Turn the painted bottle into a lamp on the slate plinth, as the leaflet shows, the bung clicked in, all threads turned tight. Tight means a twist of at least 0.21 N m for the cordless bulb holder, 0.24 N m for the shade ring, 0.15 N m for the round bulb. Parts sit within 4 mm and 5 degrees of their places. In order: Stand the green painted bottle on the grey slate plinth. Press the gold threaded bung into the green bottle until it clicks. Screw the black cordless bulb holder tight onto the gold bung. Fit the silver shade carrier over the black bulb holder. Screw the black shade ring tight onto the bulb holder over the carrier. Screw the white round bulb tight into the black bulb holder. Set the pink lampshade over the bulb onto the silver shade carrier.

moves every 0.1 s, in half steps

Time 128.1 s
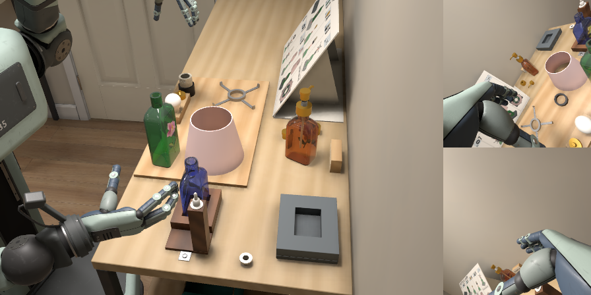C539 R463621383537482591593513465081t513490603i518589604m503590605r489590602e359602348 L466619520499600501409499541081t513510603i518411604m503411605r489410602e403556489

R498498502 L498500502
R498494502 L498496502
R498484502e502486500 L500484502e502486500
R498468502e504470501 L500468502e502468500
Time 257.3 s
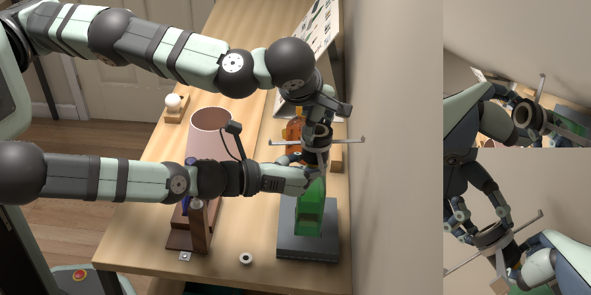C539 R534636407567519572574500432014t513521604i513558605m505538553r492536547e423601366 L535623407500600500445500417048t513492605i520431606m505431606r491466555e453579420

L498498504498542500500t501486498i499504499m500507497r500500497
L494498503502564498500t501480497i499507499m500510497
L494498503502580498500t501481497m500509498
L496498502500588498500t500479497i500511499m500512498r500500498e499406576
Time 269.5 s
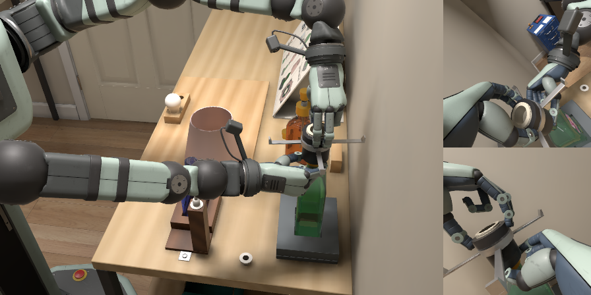C539 R534636407567519572573500432014t513521604i513558605m505538553r492536547e423600366 L535623407500600500500500600047t512491605i520432605m505431605r492465548e470573460

L494496499500502500500
hold
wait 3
L492496499
L492494497
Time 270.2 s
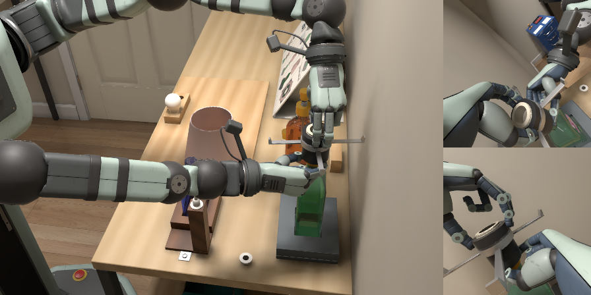C539 R534636407567519572573500432014t513521604i513558605m505538553r492536547e423601366 L535623407500600500500500600047t512491605i521432605m505431605r492465547e470574460

hold
hold
Lt501481497i499509499m500510498r500499500
L492494497498498498500t500491499i499504499m500504499
Lt500501500i500499500m500499500r500501500
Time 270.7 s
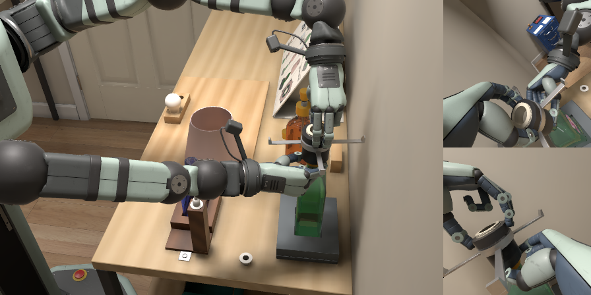C539 R534636407567519572573500432014t513521604i513558605m505538553r492536547e423600366 L535623407500600500500500600047t512491605i520432605m505432605r492464547e470573460

L492496497500494500500r500501500
L494496497500472500500i500499500m500499500
L494498497500446500500t501500500i500499500m500499500
L492498499500418502500t501500500i500498500m500498500
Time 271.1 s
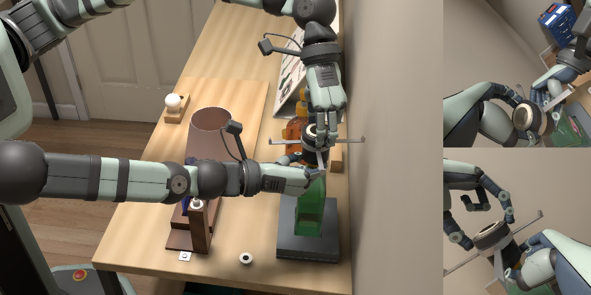C539 R534636407567519572573500432014t513521604i513558605m505538553r492536547e423600366 L535623406500600500485500599051t511494604i520431605m505430605r492465547e467564462

L494500499500396502500t501504500i500494500m500495500r500500501
L496500502500386500500t501507500i500491500m500492500r500501504
L498500502500386500500t501506500m500493500r500501506
L500500502500386500500t500503500r500501505
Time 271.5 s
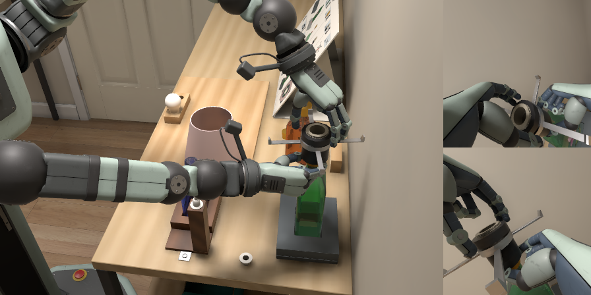C539 R534636407567519572574500432014t513521604i513558605m505538553r492536547e423601366 L534623407499600499416500554065t513500605i520422605m505423605r492466551e455548455

L500500500502384500500r500500504
L498500498502384500500
L496500498500388500500r500500502
L496502500500400500500
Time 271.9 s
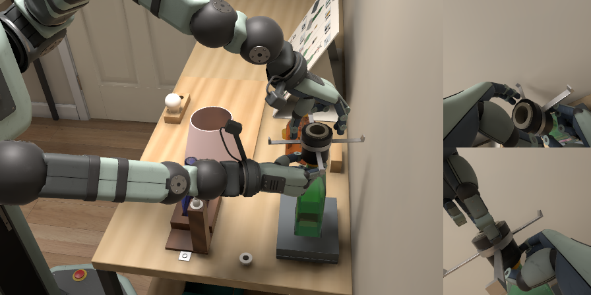C539 R534636407566519572574500432014t513521604i513558605m505538553r492536547e423601366 L535622407500600500403500474067t512501605i520421605m505421605r492466555e450553436

L496504500500414500500e503604408
L496502498498422500500e508622420
L496498496498430500500
L493500493500442502500
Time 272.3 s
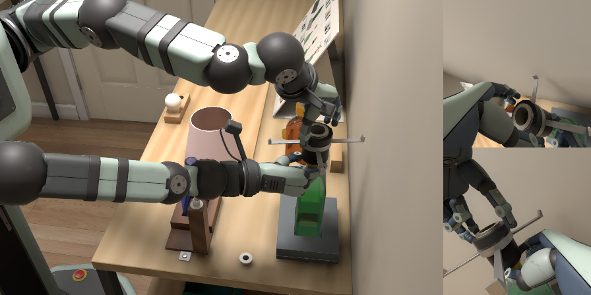C539 R534636407566519572574500432014t513521604i513558605m505538553r492536547e423601366 L535622407501600499435500424067t512501605i520421605m505421605r492466555e452576421

L490502497502464502500
hold
hold
hold
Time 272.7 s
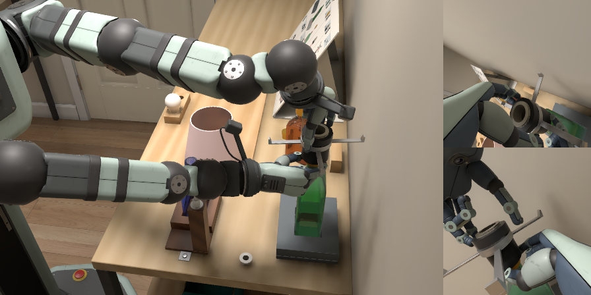C539 R534636407567519572574500432014t513521604i513558605m505538553r492536547e423601366 L535623406500600500448500415067t512501605i520421605m505421605r492466555e456584421

hold
hold
L495500506
L495500508
hold
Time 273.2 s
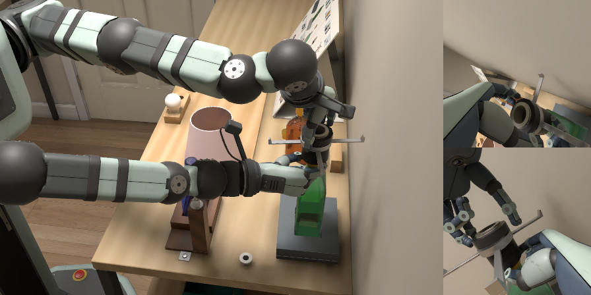C539 R534636407567519572574500432014t513521604i513558605m505538553r492536547e423601366 L535623407500600500448500415067t512501605i520421605m505421605r492466555e456584422

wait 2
Lt500498500i500503500m500502500
L494500501500502500500t500494500i500506500m500506500
Lt500491500i500509500m500509500
L494498503500504498500t500490500i500510500m500510500
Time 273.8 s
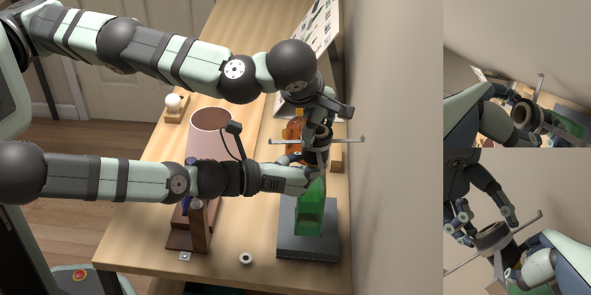C539 R534636407567519572574500432014t513521604i513558605m505538553r492536547e423601366 L535623407499600500447500415056t512496605i520427605m505427605r492466555e455584421

Lt500489500i500511500m500511500
L494498501500506500500t500499500i499500500m501500500
L496500500498526500500t500493500i499502500m500502499r500500499
L496500504500546500500t501485498i499506499m500506498r500500497e482432502
